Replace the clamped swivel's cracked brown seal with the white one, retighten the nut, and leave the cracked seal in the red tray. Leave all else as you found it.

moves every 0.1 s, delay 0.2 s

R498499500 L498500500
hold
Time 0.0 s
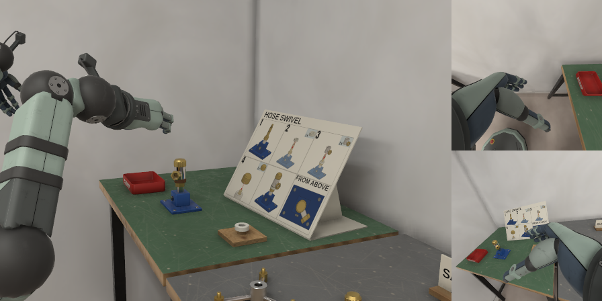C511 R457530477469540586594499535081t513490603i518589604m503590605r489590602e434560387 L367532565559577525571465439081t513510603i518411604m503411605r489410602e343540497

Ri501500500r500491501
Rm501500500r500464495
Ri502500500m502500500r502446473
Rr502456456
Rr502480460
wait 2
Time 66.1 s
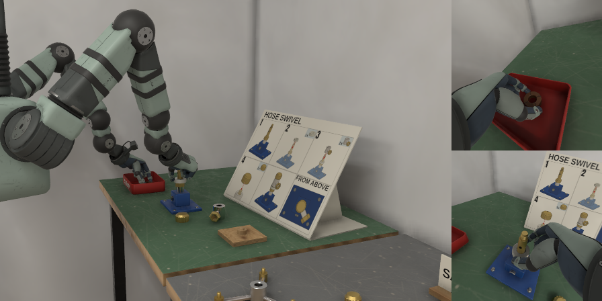C511 R467586585476580555592500540023t513515604i513563605m505538553r492536547e449487516 L435603636547587488475500403023t513486605i512438605m505463552r491464547e372503623

R517477472499506499500m500500506r500499505 L510463506500502499500t500503500m500500505r500501505
R526486468498509499500m500500504r500500504 L519465512500502498500m500500505r500501504
R533495466497512499500 L528469519500501498500r500500503
R537501465496514499500 L534474524499500498500m500500503
R537505465496514499500m500500501r500500501 L537478526499500497500
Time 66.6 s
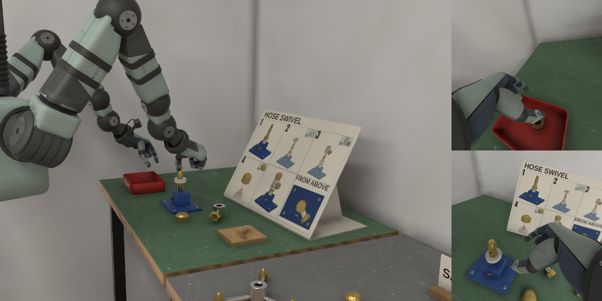C511 R479576570485582556596500527033t513508604i513571605m505537561r492534554e444480500 L442584641549586486472500404033t513493605i512430605m505464561r491467555e364494620

R534510467496513499500 L537479527499500497500
R525521474497510500500 L538481526500500497500
R516530483498507500500 L538484526500500497500
R507528492 L536488526499500497500
R502521498 L532490524499500497500
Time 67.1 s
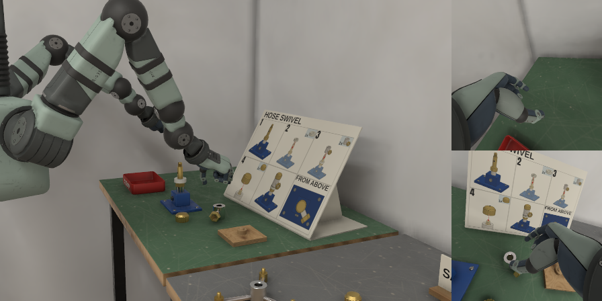C511 R495584555496585553600500507033t513508604i513571605m505536562r492534555e451485498 L463574655552584485472500404033t513493605i512430605m505464562r491466555e372499620

R499510500 L523492518
L514494511500500498500
L505497505
L501498501
hold
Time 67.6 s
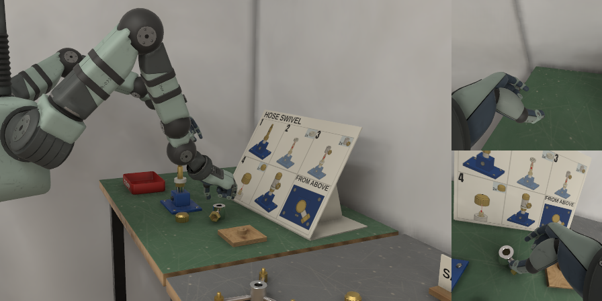C511 R496590554497585553600500506033t513508604i513571605m505536562r492534555e455488500 L475571663555582483472500404033t513493605i512430605m505464562r491466555e380507620

hold
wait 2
R498499500 L498499500
hold
hold
L498500500
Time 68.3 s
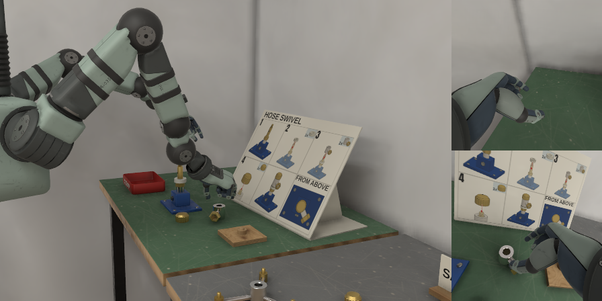C511 R496590555497585553600500506033t513508604i513571605m505536562r492534555e455488500 L475571663555582484472500404033t513493605i512430605m505464562r491466555e380508620

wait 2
Rt500499500i500501500
Rt500495501i502506501m499501510
Rt500489501i504511501m499511529
Rt500485499i505513500m499537540
Rt500487498i506512498m501549531
Rm501541514
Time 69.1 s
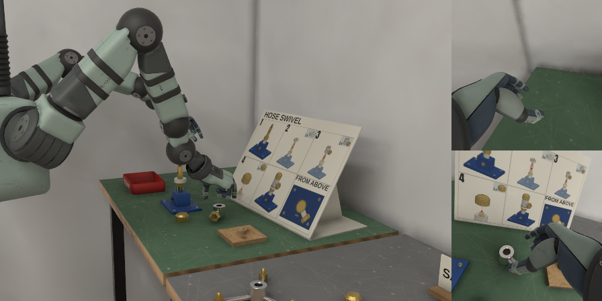C511 R496590555497585553600500506047t513500606i515580606m504540583r492534555e455488500 L475571663555582484472500404033t513493605i512430605m505464562r491466555e380508620

Rm501523502
hold
Rt500499500
hold
R499503502t500507501i500498500m500497500
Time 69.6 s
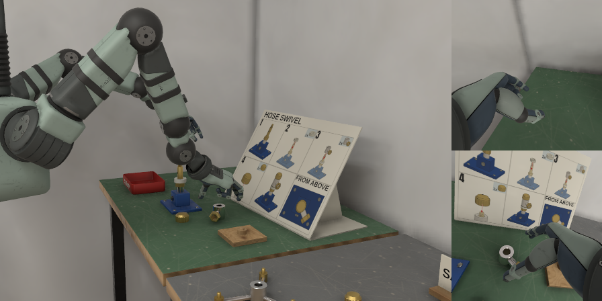C511 R496590555497585553600500506081t512490603i520587605m505589606r492534555e455488500 L475571663555582484472500404033t513493605i512430605m505464562r491466555e380508620

R499509506t500511501i500494500m500493500
R498515510500501499500t500513501i500491500m500490500
R498520513i500492499m500489500
R498520513i500493499m500489499
R498516510i500496500m500489500
R498511507t500502498i500495500m500495500
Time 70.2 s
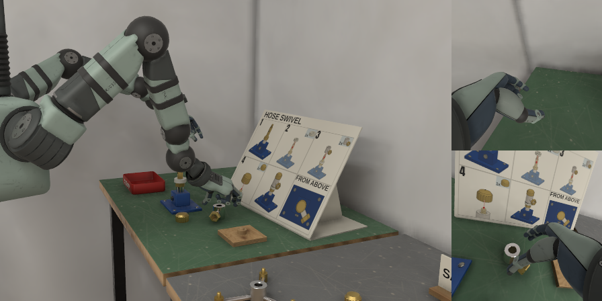C511 R496596559498585553600500505064t512502606i520577606m505579606r492534555e458493507 L475571663555582484472500404033t513493605i512430605m505464562r491466555e380508620

R498506504i500495500m500496500 L498498499
R499502501t500504500
Rt500501500i500499500m500499500
Rt500506500i500497500m500497500r500500499
Rt500501500i500499500m500499500r500500501
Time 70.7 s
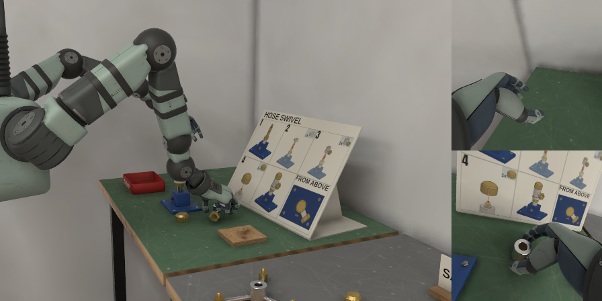C511 R495602562498585553600499505049t513507605i520569605m505569605r492534555e460497512 L475571663555582484472500404033t513493605i512430605m505464562r491466555e380507620

Rt500502500i500499500m500499500r500500501
Rt500507500i500496500m500496500r500500499
R499499500500499500500t500503500i500497500m500497500r500500499
R499499500500498500500t500505500i500495500m500495500
R499499499501498500500t500504500i500495500m500495500r500500501
Rt500504500i500495500m500495500
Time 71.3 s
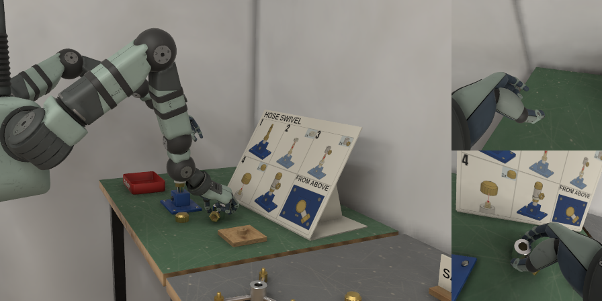C511 R495602562497585553600500506039t513513605i520565605m505565605r492534555e461497511 L475571664555582484472500404033t513493605i512430605m505464562r491466555e380508620

R499500499500499500500t500504500i500495500m500495500
R500500500500498500500t500504500i500495500m500495500
R500500500500498500500t500502500i500495500m501500500
R499499499500498500500t500504499i500499499m500499499
Rt500512497i499496498m500496498r500500498
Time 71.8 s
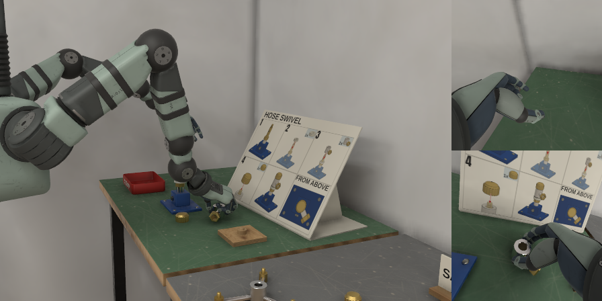C511 R496602562496585553600500509029t513517605i520558606m505558605r492534556e462498510 L475571664555582484472500404033t513493605i512430605m505464562r491466555e380508620

R499500499500499500500t501519495i499492498m499491497
R499500500500498500500t501520495i499490498m500490497r500500497
R499495499
R499487499m500490497r500500498
R498475501t502519495r500500498
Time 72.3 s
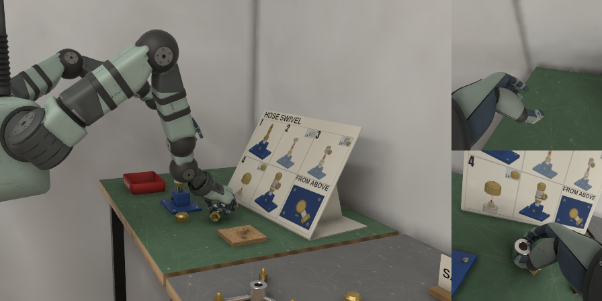C511 R495602562494585553599500512026t513519604i520557605m505558605r492534553e462498508 L475571664555582484472500404033t513493605i512430605m505464562r491466555e380508620

R495463503500501500500r500500498
R491454507
R486449511500502500500r500500498
R481449515500503500500
R479450517500504500500
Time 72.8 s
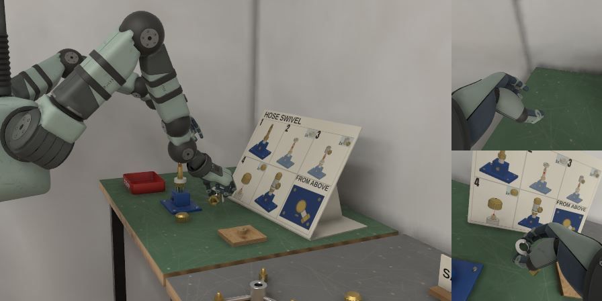C511 R493585564494585553599500511026t513519604i520557605m506558605r492534551e448483505 L475571663555582484472500404033t513493605i512430605m505464562r491466555e380507620

R474458521500503500500r500501498
R466471527500502500500
R462485531
R462496531
R469503525r500501499
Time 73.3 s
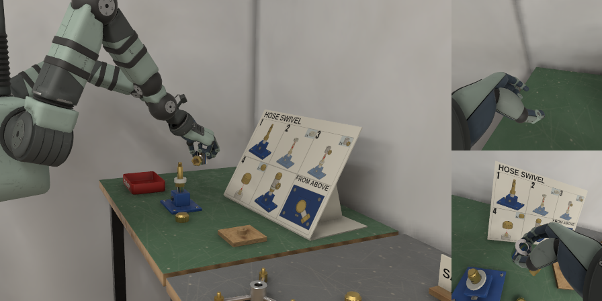C511 R479565575497585553600500506026t513519604i520557605m506558605r492535548e425473511 L475571663555582484472500404033t513493605i512430605m505464562r491466555e380508620

R479506516
R487505509
R494503504e502503507
R497501501e506502503
Re505501501
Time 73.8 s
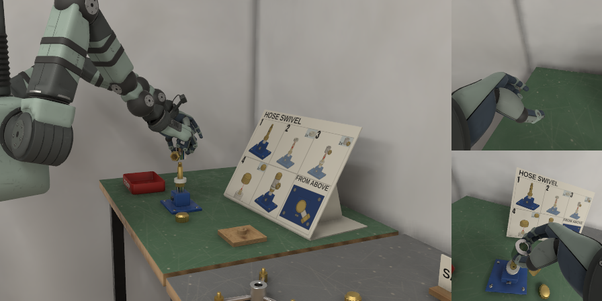C511 R467566586497585553600500505026t513519604i520557605m506558605r492536547e418475519 L475571664555582484472500404033t513493605i512430605m505464562r491466555e380508620

hold
hold
Rt503520494r500501500
hold
R500499498
hold
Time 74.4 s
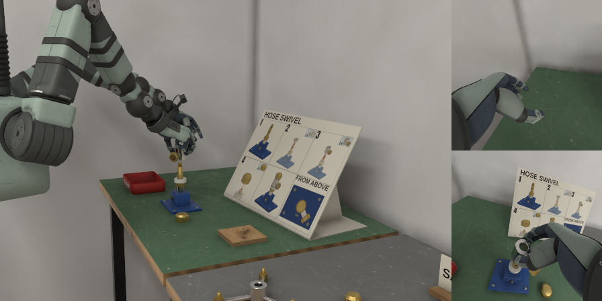C511 R467567586497585553600500506026t513519604i520557605m506558605r492536547e419475519 L475571664555582484472500404033t513493605i512430605m505464562r491466555e380508620

hold
hold
R499501499495500499500e504503503
R498504500491500498500e507504506
R499507500492500498500e506505509
R499509500496500499500
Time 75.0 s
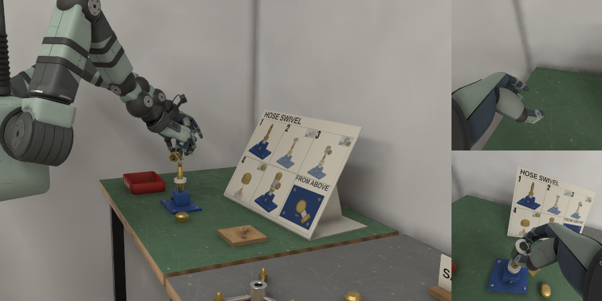C511 R467567586497586551600500506026t514519604i520557605m506558605r492537547e419475519 L475571664555582484472500404033t513493605i512430605m505464562r491466555e380508620

R499511500
R499511499
R499512498500500500500
R499514498t501519495
R499515499
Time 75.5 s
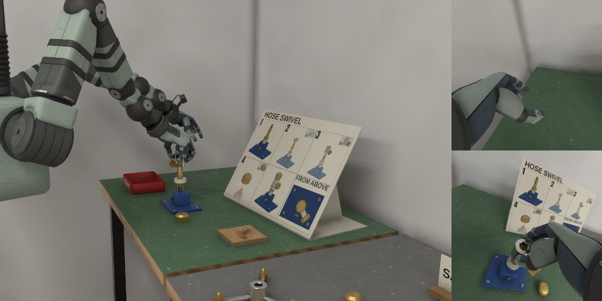C511 R467572586499590544600498506026t514519604i520557605m506558605r492537547e421477524 L475571664555582484472500404033t513493605i512430605m505464562r491466555e380508620

R499515499e513510510
R499511499e515508506
R499506499e513506503
Re508504501
R499500499
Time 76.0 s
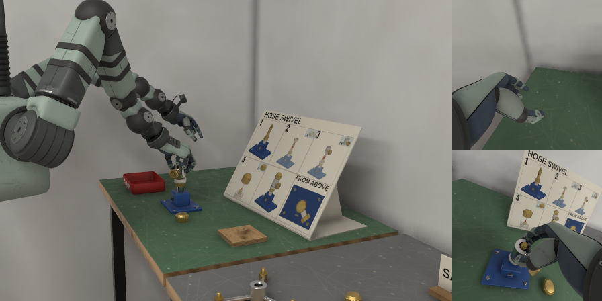C511 R467580586499590544600499506026t514519604i520557605m506558605r492537547e426481528 L475571664555582484472500404033t513493605i512430605m505464562r491466555e380507620

hold
hold
Rt500510498i499495499m500495498
R499499499500499500500t500499500i500499500m500499500
R499499499500498500500i500501500m500501500
hold
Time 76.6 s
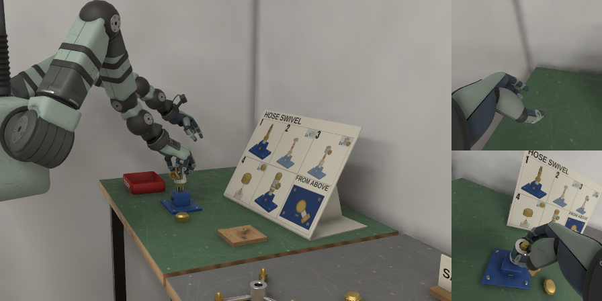C511 R467581586499590544600499506027t514519604i520558605m506558605r492537547e428482528 L475571664555582484472500404033t513493605i512430605m505464562r491466555e380507620

R499499498500499500500t500499500i500501500m500501500
R499498498500499500500i500501500m500501500
R499492495t500495500i500505500m500505500
R500484491t500493500i499510500m500508500r500499504
R500474486500501500500t499491500i499511500m500509500
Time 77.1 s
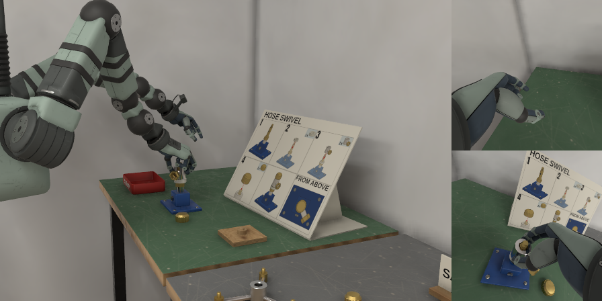C511 R467581586498590544600499508031t514517605i520560606m506561606r492537547e428481527 L475571664555582484472500404033t513493605i512430605m505464562r491466555e380508620

R501469481499500500500t499494500i500507500r500499504
R502475475497492500500r500499504
R504485471495482499500r500499504
R506494468493473498500
R507500465492468498500r500499502
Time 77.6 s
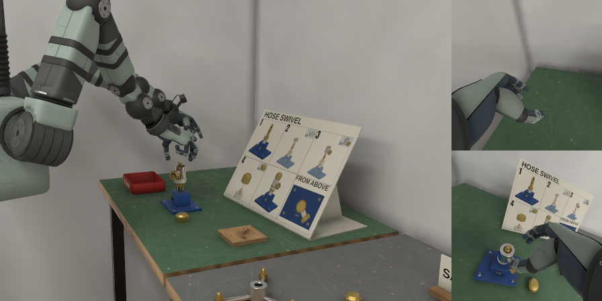C511 R467569578496591542599499512050t513508605i520571606m506570606r492535552e426474512 L475571664555582484472500404033t513493605i512430605m505464562r491466555e380508620

R506504466491466497500
R504508470491465495500
R502516479491465493500
R500525488492466491500
R499533496493466489500
